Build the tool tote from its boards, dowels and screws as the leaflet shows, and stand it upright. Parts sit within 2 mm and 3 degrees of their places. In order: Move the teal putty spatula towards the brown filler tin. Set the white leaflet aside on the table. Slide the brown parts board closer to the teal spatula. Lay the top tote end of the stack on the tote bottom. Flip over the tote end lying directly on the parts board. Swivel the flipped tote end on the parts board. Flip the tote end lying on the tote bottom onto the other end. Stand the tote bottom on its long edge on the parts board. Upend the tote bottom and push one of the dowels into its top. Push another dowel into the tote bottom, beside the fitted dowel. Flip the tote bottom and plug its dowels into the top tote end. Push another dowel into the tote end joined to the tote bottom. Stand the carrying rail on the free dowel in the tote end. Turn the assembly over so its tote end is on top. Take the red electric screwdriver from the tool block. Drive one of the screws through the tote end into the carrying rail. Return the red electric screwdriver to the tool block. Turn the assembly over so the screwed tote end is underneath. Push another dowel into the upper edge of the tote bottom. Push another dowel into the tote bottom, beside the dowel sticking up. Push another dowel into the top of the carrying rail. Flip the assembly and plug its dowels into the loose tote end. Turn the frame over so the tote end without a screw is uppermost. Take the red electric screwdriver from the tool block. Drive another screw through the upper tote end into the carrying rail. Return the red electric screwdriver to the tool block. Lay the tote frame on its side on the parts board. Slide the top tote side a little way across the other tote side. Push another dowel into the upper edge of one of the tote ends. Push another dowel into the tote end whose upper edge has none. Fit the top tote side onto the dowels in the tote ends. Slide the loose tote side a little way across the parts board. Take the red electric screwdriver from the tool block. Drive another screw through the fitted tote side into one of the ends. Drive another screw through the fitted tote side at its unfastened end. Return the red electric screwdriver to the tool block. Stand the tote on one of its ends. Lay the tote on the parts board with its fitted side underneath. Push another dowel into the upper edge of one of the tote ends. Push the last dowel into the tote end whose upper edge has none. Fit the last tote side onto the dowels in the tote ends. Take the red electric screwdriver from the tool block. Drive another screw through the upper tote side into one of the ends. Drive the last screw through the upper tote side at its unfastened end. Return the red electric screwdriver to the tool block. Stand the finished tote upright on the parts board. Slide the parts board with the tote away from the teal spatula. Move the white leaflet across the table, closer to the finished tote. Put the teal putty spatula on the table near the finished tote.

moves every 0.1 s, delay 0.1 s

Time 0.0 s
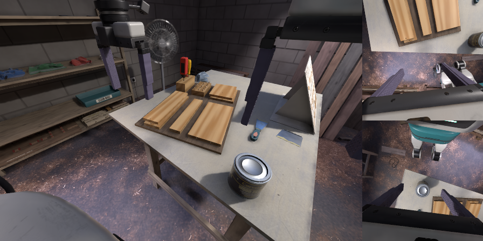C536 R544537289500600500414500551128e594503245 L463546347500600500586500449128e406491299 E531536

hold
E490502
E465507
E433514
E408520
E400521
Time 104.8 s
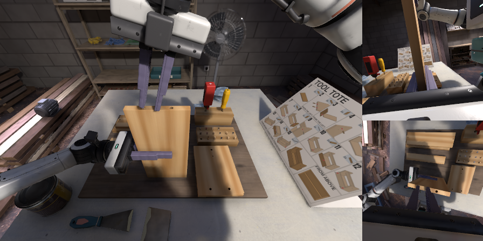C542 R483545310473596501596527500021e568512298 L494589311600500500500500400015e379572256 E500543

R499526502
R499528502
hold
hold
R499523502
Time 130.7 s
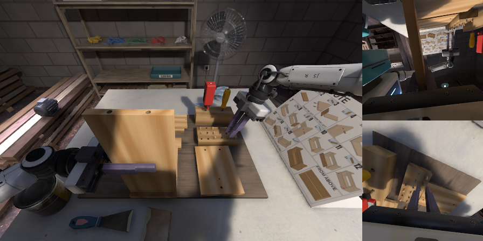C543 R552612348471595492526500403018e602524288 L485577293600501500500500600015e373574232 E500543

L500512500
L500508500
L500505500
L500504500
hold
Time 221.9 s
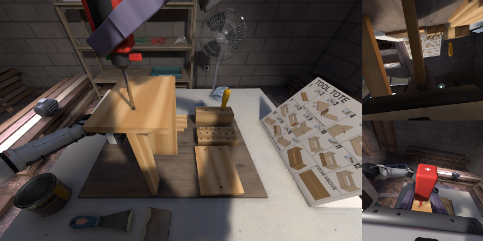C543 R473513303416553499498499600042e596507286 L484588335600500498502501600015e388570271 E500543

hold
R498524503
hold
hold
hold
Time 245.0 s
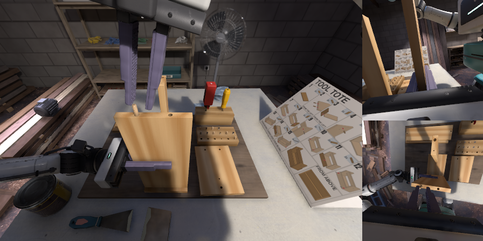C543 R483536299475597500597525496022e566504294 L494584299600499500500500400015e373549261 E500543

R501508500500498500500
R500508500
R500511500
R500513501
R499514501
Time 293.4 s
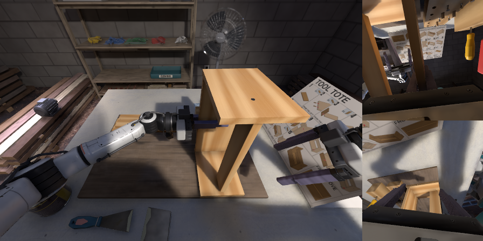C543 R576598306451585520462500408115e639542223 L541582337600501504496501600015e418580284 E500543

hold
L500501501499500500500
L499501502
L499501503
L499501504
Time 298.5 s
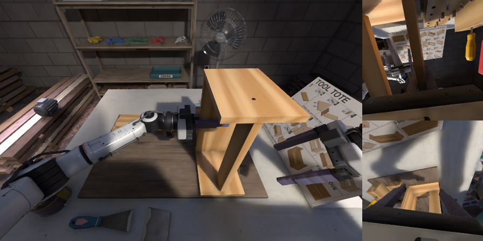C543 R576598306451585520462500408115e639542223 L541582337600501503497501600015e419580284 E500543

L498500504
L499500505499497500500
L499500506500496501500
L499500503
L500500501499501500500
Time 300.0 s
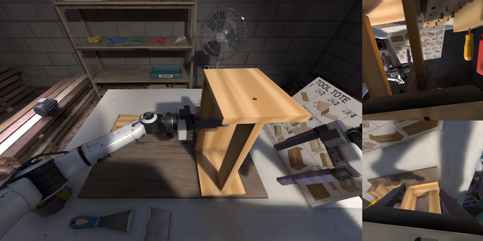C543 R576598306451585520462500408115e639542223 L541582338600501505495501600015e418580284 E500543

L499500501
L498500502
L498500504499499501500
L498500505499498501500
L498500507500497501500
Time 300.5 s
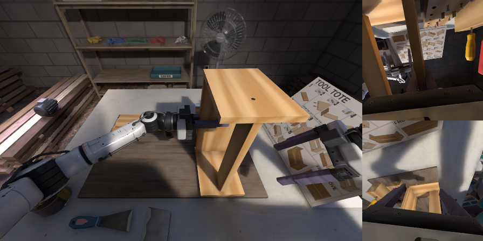C543 R576598306451585520462500408115e639542223 L541582338600501504496501600015e418580284 E500543

hold
L499501503499501500500
L501501501499503500500
L502500500
L503500500499499500500
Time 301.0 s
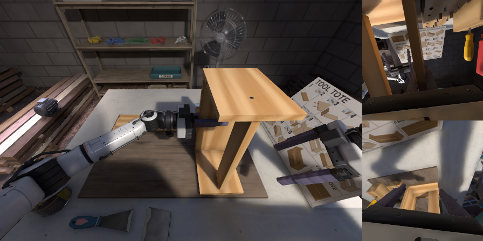C543 R576598306451585520462500408115e639542223 L541582339600501503497501600015e419580285 E500543

L503500500499497500500
L503500499499497500500
L503500497499500500500
L503500497499503500500
L502501496499504500500
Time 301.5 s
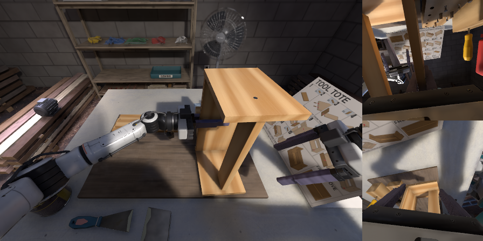C543 R576598306451585520462500408115e639542223 L542582338600501505495501600015e419580284 E500543

L502501496499501500500
L501500497499497500500
L499501497
L498500497499500500500
L499501498499503501500
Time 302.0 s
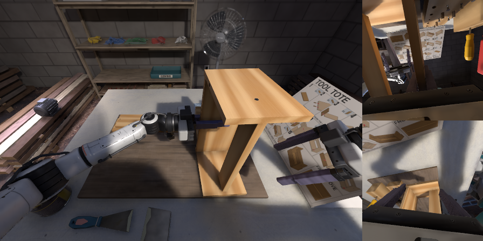C543 R576598306451585520462500408115e639542223 L542582337600501506494501600015e418581284 E500543

L498501498499504501500
L497500499
L497501501499500501500
L497501502499498501500
L497501504499496501500
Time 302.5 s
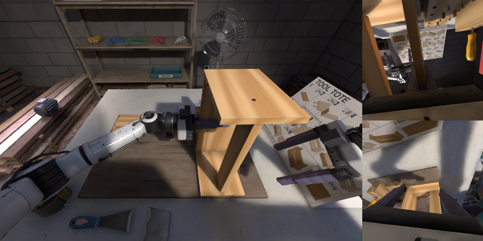C543 R576598306451585520462500408115e639542223 L541582337600501503497501600015e419580284 E500543

L497501504
hold
hold
hold
hold
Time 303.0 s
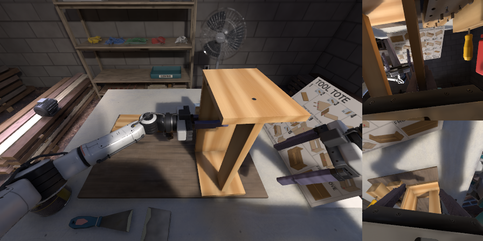C543 R576598306451585520462500408115e639542223 L541582338600501506494501600015e417581283 E500543

R501489500499499499460 L499502501499501500500
R501476501498497499460 L499503500499502500500
R502459502497495499460 L499507500
R503446503495493499500 L499510500
R501440503494492499460 L499513500
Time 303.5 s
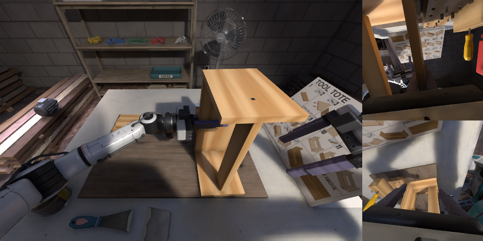C543 R577585307451586515467497406100e639539227 L540582338600501505495501600015e418581284 E500543

R498441503494492498460 L499515500
R492444502495492497460 L499517500
R484449502497492496460 L499519500
R475455501499492494460 L499520500
R466461500500492492460e481461527 L499521500
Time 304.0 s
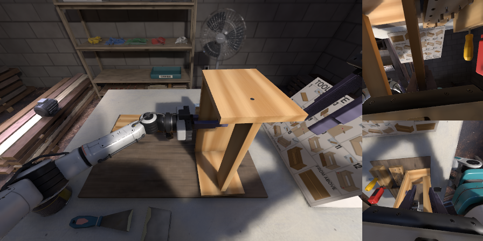C542 R573554307455589501481491402035e635523243 L541582338600500505495501600015e418581284 E500543

R457466499501493491465e476458526
R452470499502493491500e471459527 L499521500500501501500
R450472499503492491500e466460526
R450473499503492492500e463462523
R454480499503494495500e467470517
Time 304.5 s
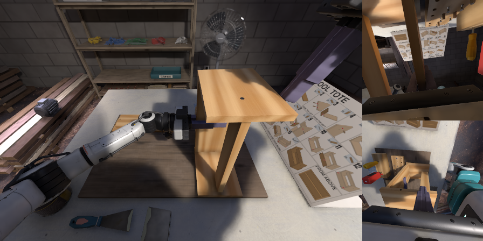C542 R548535305473596499495498400000e620501258 L539583337600499500500501600015e419582284 E500543

R470493501502496496500 L499518504
R484504502
R493512502500499500500
R499512503
R501508503
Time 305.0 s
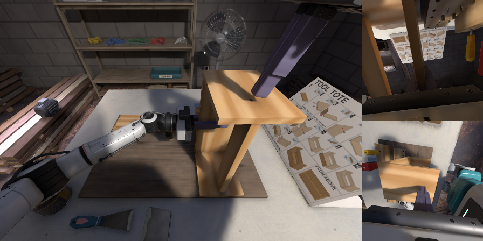C542 R536535304480598500500500400000e609491265 L541583338600502503497501600015e419581285 E500543

R501505503
hold
hold
hold
hold
hold
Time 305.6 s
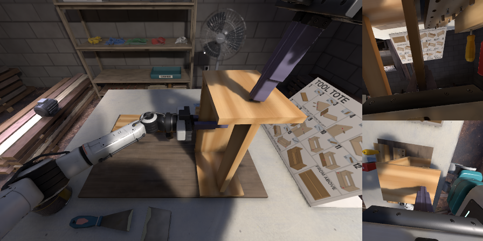C542 R536536305479598500500500400000e610492265 L541583338600502503497501600015e419581285 E500543

R501501504
hold
R501502504
hold
hold
hold
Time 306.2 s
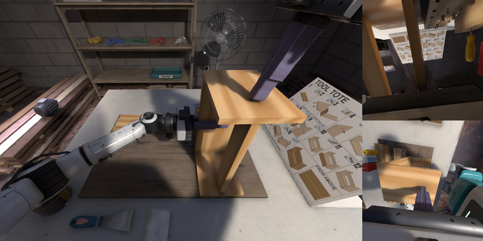C542 R537537305479598500500500400000e610493265 L541583338600502503497501600015e419581284 E500543

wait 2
R500502502
R500504502
R501507502
R501510502
R501512502
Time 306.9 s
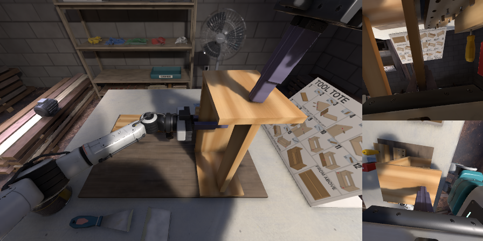C542 R536538305479598501500501400000e610493265 L541583338600502503497501600015e419581285 E500543

R501515503
R501517504
R501518504
R501519505
R501520505
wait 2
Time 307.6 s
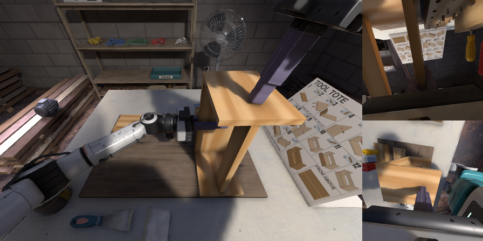C542 R536538305479598501500502400000e611494265 L541584338600501503497500600015e419581285 E500543

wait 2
L499517504
hold
R501521505 L499518504
L499519504
R501522504 L499521504
L499522504
R501523504 L499523504
L499524504
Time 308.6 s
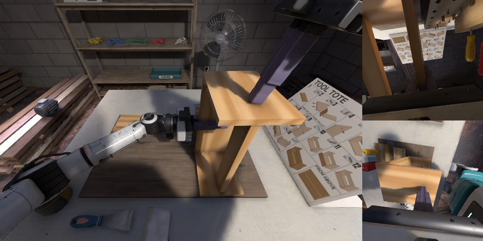C542 R536538305479598502500502400000e611494266 L541584338600501503497500600015e419582285 E500543

L499525504
R501524505
L499526504
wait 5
R501518504
R502510504 L499525504
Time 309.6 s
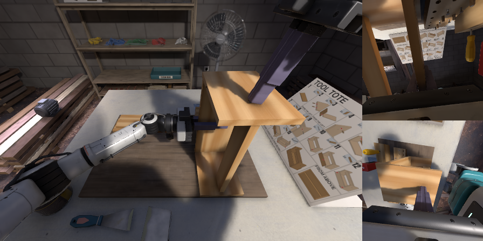C542 R536538306479598502500502400000e611494266 L541584338600501503497500600015e420582285 E500543

R504498504
R509486504
R519479503 L499523504
R532481503 L499521504
R545487504e519507483 L499516504
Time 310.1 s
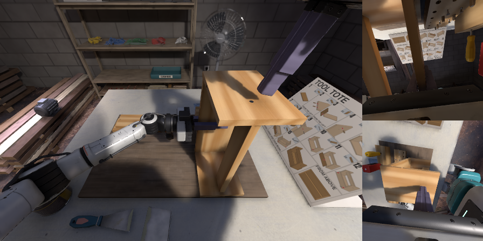C542 R541532305479598500500500400000e612493264 L541584338600501503497500600015e419582284 E500543

R554493503 L498509503498499500500
R557497503500499499500 L497501502497500500500
R554500504501498498500 L495493500493500500500
R540505509503495496500 L489487495483500500500
R524512515506491493540 L485482489473501499500
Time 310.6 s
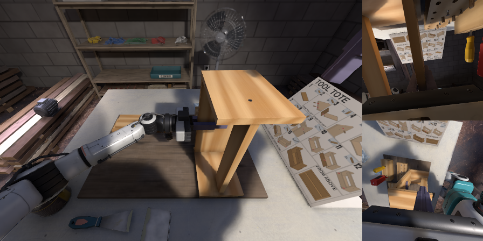C543 R568528306479598501502501400000e622500254 L539584337600501504496503600015e417581283 E500543

R506521523509487490540 L482482487469501498500
R492528531512483487540 L481486486467500498500
R483531535514480486540e490497514 L481488486466500498500
R479532536515479486540e489497515 L480490486465501498500
R477532536515479486532 L480492486466501498500
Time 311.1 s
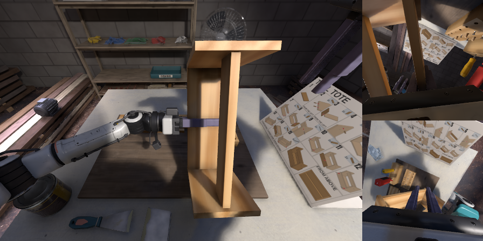C543 R571540320496599515530516406034e621502258 L530576330600502503497558581015e404573281 E500543

R477532537515479487500 L481495486466501499500
R477531537515479487500 L481498486467501499500e480486492
R476531537515479487500 L481498486467501499500e481487491
R475531537515479487500 L481499486467501499500e482488490
R475530537515479487500 L481499486467501499500e482488489
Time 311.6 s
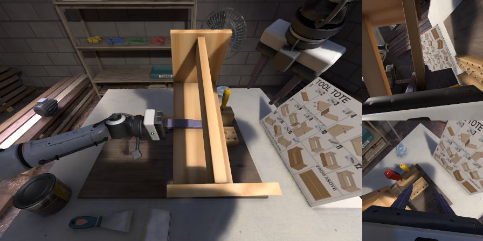C543 R558557340509590543569525432066e614502269 L519575323600501501499596528015e392566277 E500543

R475530537515479487500 L480499486468500499500e483488488
R474530537515479487500 L480499486468500500500
R473529536515479487500 L481499485468501500500
R473529536514479487500e481514521 L481499485468501499500
R474528534514480488500e482516520 L481499485469501499500
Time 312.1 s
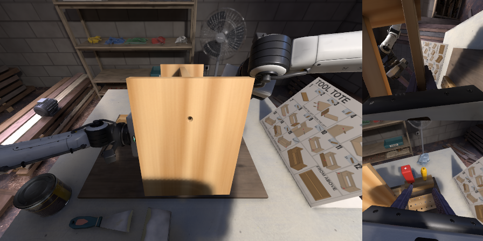C543 R545573361508572568594516471066e604508281 L508575315600500501500593463015e382558270 E500543

R476525531513481489500e484519518 L480499486470501499500
R482519522510486492500 L481500485470501499500
R489512514507491495500 L481501485469501500500
R495505507 L481501485469501500500
R498501501 L481502486471500499500
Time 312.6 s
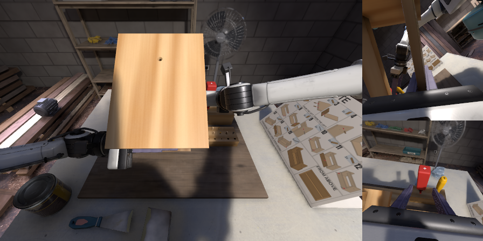C543 R534585375498557582600500502066e597516289 L497576307600499501501550413015e375552261 E500543

L482504486473500499500
L484506488477501500500
L490510491485501499500
L495515495493500499500
L498515498
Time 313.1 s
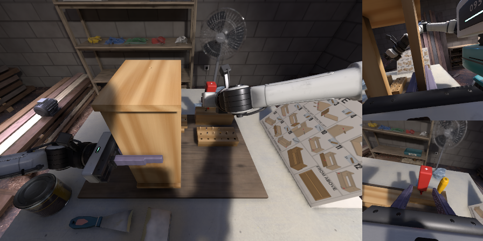C543 R533585375497556583600500503066e597517290 L488580300600499501501500400015e370549254 E500543

R500500500 L500511500503501501500
L500509500
L500508501
hold
hold
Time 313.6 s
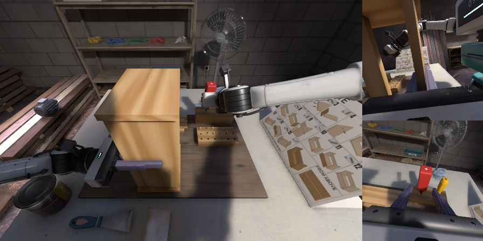C543 R533586376497556583600500503066e597517290 L488584300600499500500500400015e371551255 E500543

hold
hold
hold
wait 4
R500500499
hold
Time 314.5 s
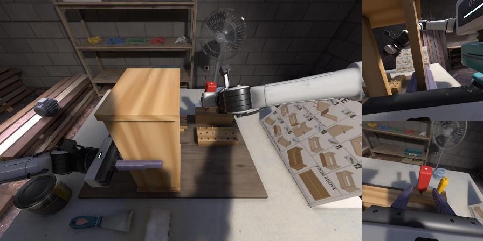C543 R533585375497556583600500503066e597517290 L488584300600499500500500400015e371551255 E500543

hold
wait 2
R500503504
R500506508
R500510514500501499500
R500513518
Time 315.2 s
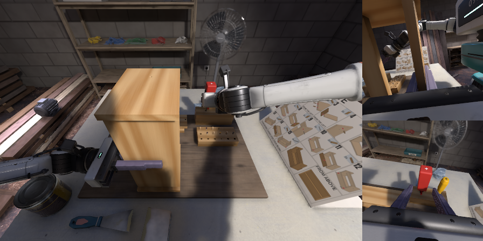C543 R533587377498556583600500503066e596518290 L488584300600499500500500400015e371551255 E500543

R500514520e488509508
R500514520e489508507
R500514520e489510507
R500513519
R500511515
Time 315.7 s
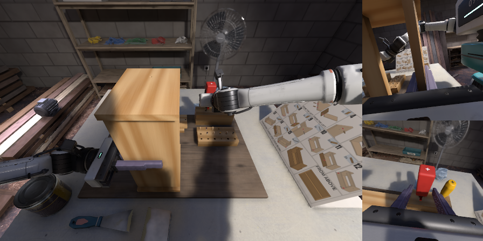C543 R533594387499556583600499502066e590523295 L488584300600499500500500400015e371551255 E500543

R500507511
R500504506
hold
R500500500500501500500
R500500500500501500460
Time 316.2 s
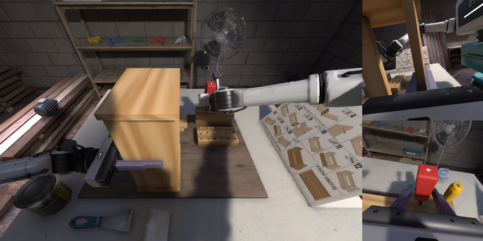C543 R533597392499556583600500502066e588526296 L488584300600499500500500400015e371551255 E500543

R500501500500500500460
R500501500500500500460
hold
hold
R500501501500500500460
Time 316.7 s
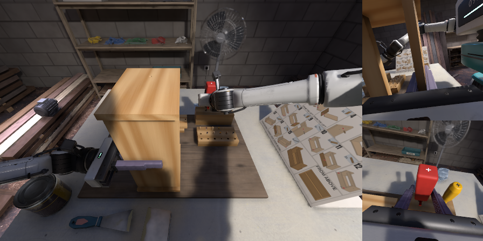C543 R533597392499556583600500501045e588526296 L488584300600499500500500400015e371551255 E500543

R502500501500500500490
R501500501500500500490
R501500501500500500490
hold
hold
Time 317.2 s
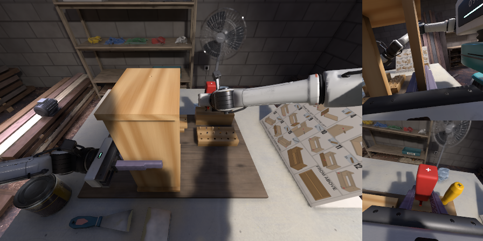C543 R533597392499556583600500501042e588526296 L488584300600499500500500400015e371551255 E500543

hold
hold
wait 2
R501494501
R501486501
R500474500e501482496
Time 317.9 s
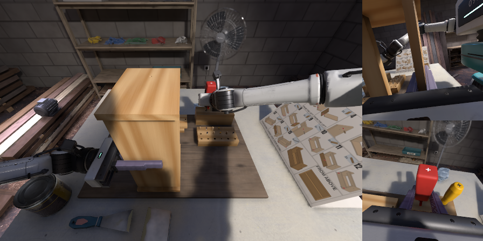C543 R533596392498556583600501501042e588526296 L488584300600499500500500400015e371551255 E500543

R500465500e501478495
R500464500e502478494
R500466499
R499472496500499500500
R498479490500496500500
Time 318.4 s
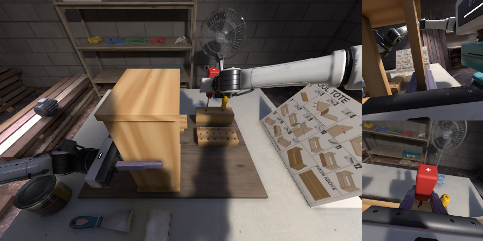C543 R533580392499556583600500501042e589516293 L488584300600499500500500400015e371551255 E500543

R496487477500492500500
R495494463500489500500e527491482
R494500452500486500500e532492477
R493505447499484499500
R494509454499486499500
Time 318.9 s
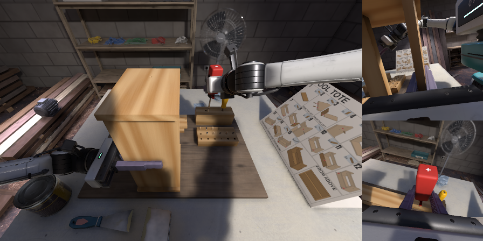C543 R531574376485556582598500518042e602510284 L488584300600499500500500400015e371551255 E500543

R495513466499489500500
R496516481499493500500
R498516492e508517500
R499513498
R501508500
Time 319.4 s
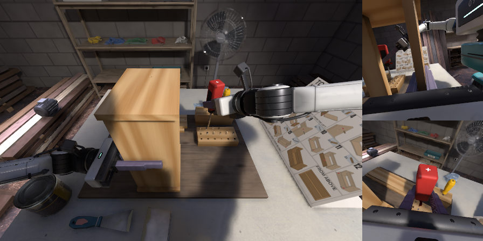C543 R529580360472557577594499534042e612516279 L488584300600499500500500400015e371551255 E500543

R500503500
hold
hold
hold
hold
